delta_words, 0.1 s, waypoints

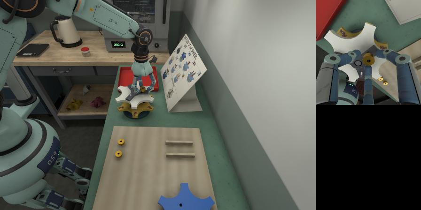R -60 483 618, 0 100 -1, 37 -1 -93, 39, tips 0 -28 147, 24 14 146, -24 14 146. Base. Camera 631, 2 70 72, 100 -3 0

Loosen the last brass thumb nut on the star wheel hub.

R near 1 cw 30 open 1t500501500i500500500m500500500 B500500500
